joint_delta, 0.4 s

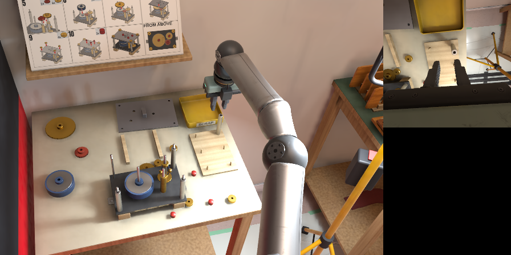R joints 29 63 55 45 -48 82 7, 744 -123 163, 9 0 -100, 0 -100 0, 27. Torso joints 533. Base. Camera -130 247 1100, 63 -21 -74, -25 -97 6

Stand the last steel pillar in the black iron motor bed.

R485536485443492494466500 B500500500
